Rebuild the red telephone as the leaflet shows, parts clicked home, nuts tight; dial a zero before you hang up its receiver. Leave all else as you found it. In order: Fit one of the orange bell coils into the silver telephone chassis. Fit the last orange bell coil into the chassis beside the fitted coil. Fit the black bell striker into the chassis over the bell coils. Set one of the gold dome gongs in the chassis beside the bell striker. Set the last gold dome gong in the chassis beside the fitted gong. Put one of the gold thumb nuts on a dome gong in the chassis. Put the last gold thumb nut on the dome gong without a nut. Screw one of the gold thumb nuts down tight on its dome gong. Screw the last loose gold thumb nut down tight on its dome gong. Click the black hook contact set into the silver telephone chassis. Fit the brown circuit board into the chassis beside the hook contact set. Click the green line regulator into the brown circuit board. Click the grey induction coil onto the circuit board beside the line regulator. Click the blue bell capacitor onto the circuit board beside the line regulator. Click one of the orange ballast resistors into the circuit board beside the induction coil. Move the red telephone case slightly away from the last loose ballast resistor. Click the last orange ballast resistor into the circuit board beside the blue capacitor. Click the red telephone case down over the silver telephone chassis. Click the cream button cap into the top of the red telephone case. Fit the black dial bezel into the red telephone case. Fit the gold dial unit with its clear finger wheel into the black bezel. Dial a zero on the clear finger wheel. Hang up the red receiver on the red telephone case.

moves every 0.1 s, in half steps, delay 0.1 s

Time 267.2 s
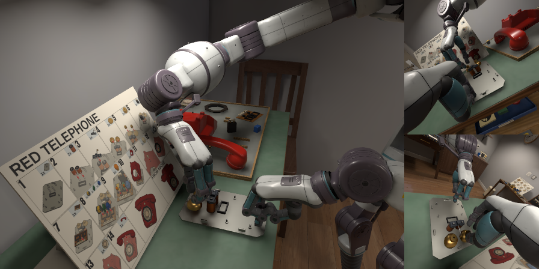C527 R495608393503600496552495415019t522538653i533578655m509578654e535541509 L533620379475596509592526472000t530447601i526440654m508446593e674582319

R499512498
R498524501 Li500499500
R497522500
R499510498i500498500m500498500
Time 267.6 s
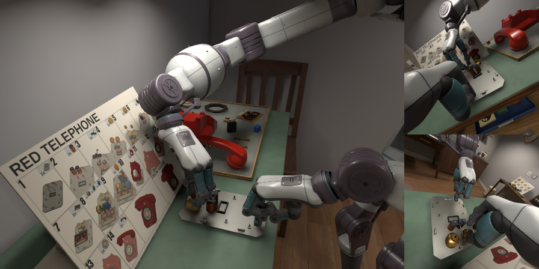C527 R495612394503600496552495415019t521538653i533578655m509578654e536542508 L533620379475596509592527472000t530446600i526440654m508446593e674582319

R499502498i500495500m500495500 Li500498501
R499502498498502501500m500495500
R499502498500504500500i500495500m500495500
R499502498500504500500i500495500m500495500 L500516500i499500500
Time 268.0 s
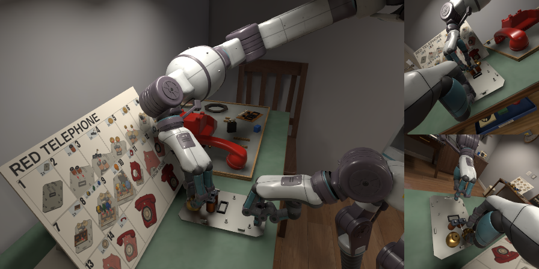C527 R495612394503600496551495414015t521537654i533573655m509573655e536543509 L533620379475596509592527472000t530446600i526439654m508446593e674582319

R497500500500504500500i500495500m500495500
R497500500500506500500i500495500m500495500
R499500498500524500500i500495500m500495500 Li500501500
R499502498500544500500t501506499i500499499m500499499e504496549
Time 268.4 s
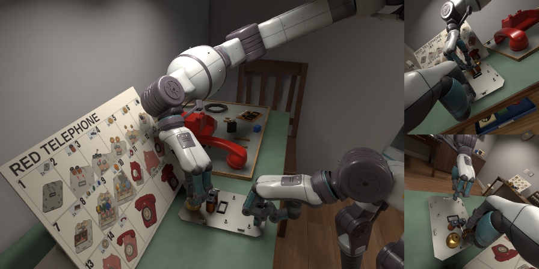C527 R495612393502600496543495410010t521537654i534567655m509567655e537543511 L533620379475596509592527472000t530446600i526439654m508446593e674582319

R500502500500552500500t501511497i499498498m500498498
R501502502500554500500t502512497 Li500502499
R500502500500554500500t502512497i499497499m499495498
R500500500498554501500i499496499m499494497 Li500503499
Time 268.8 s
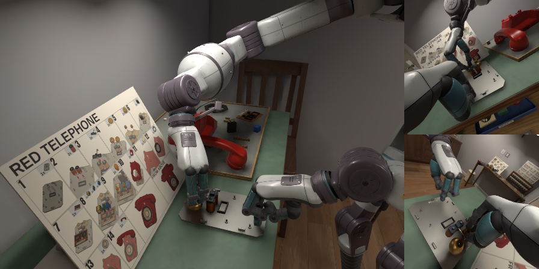C527 R495612394501600496505496400007t521540653i533566654m509568654e538541522 L533620379475596509592527472000t530446600i526440654m508446593e674582319

R502500499498554501500t502511497 Li500499500
R502502499500554500500i499495498
R502502499500554500500 Li500501500
R500502497498554501500 Li499498501
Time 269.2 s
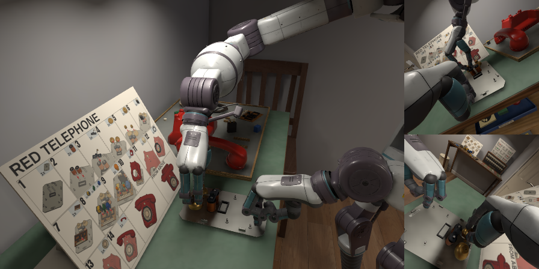C527 R495612394499600496465496406006t521540653i533566654m509568654e539542527 L533620379475596509592527472000t530446600i526440653m508446593e674582319

R502502496500562500500
R500502497501572502500 Li500501500
R499502496501580502500
R499502496501592502500
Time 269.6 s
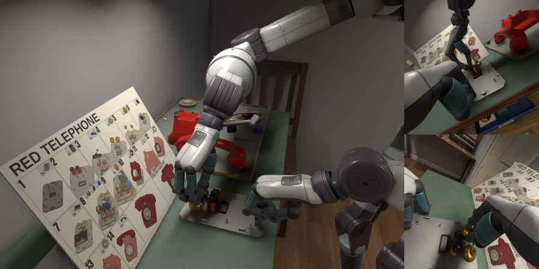C527 R495612394497600497424495435006t521540653i533565653m509568654e544552525 L533620379475596509592527472000t530446600i526441653m508446593e674582319

R499502496501604502500
R499502496504608502500e522560395
R499502496504602502500
R499500496504584502500e515530399
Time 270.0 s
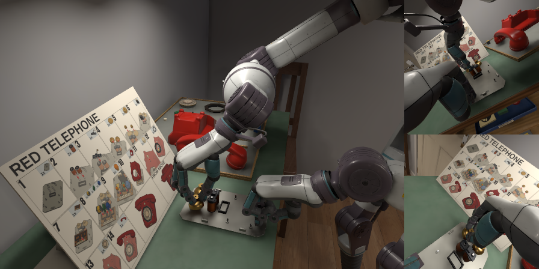C527 R495612394495600499400495506006t521541653i533566654m509568654e549565506 L533620379475596509592527472000t530446600i526442653m508446593e674582319

R500500497504558502500t501507498i500498499m500496498 Li500499500
R500500497504528502500t500502500i500499500m500499500
R500500497503506500500t500499500i499500500m500501500 Li499500500
R499498498i499500500 Li500501500
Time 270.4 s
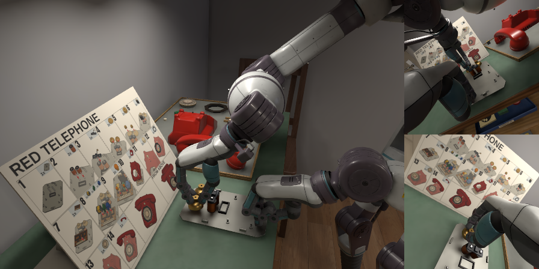C527 R495612394495600501405494531008t521540653i533567654m509569655e551567497 L533620379475596509592527472000t530446600i526442653m508446593e674582319

R499494498502492499500t500499500i500501500
R499490498502474499500t500499500m500501500 Li500498501
R498488501500454500500t500496500i500503499m500503499e484478556
R498494501499432498500i500504499m500504499e482468583 Li499498501
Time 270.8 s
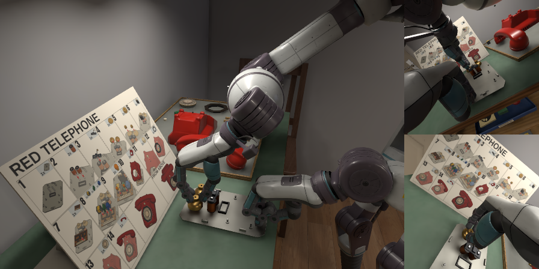C527 R495610393494600502401494513011t521538653i533568654m509571654e549565503 L533620379475596509592527472000t530446600i526441653m508446593e674582319

R500500503499416498500t500498500i500504500m500504500
R498500501499408498500t501501500i500506501m500505500
R498502501498408497500t501502500i500506501e484450586
R498502501495410496500m500503500 Li500501500
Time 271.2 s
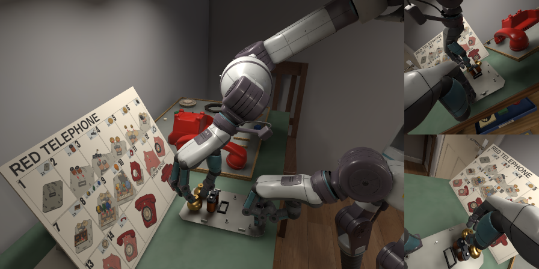C527 R495610393495600500414495450018t521537653i533575654m509577654e545556521 L533620379475596509592527472000t530446600i526440654m508446593e674582319

R497500502495412496500i501502500 Li500499500
R497502502498422497500i501501500e475438533 Li500500499
R496500501498432497500e469432515
R496500501498438497500 Li499498500
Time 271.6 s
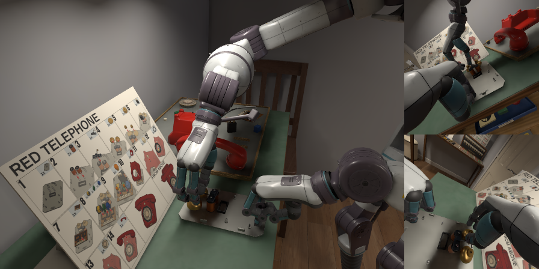C527 R495610394497600497456496410019t521538653i534577654m509578654e540543528 L533620379475596509592527472000t530446600i526440654m508446593e674582319

R494500499498446497500
R494500499498452497500
R496500498498454497500
R496500498499452498500
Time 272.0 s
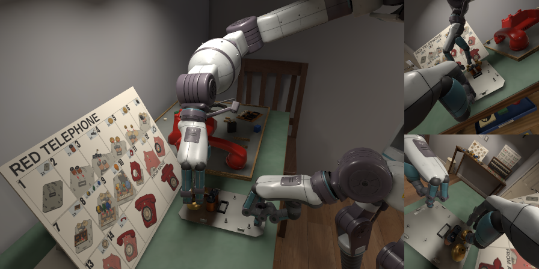C527 R495609394499600495492495400019t521538653i534577654m509578654e537539525 L533620379475596509592527472000t530446600i526440654m508446593e674582319

R497504500502442499500
R497504500502432499500
R498500497499436498500
R498500497499446498500
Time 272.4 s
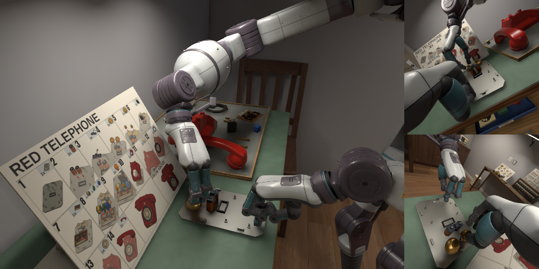C527 R495609393501600495537495407019t521538653i534577654m509578654e536541515 L533620379475596509592527472000t530446600i526440654m508446593e674582319

R499502498502464499500
R499502498502484499500
hold
hold
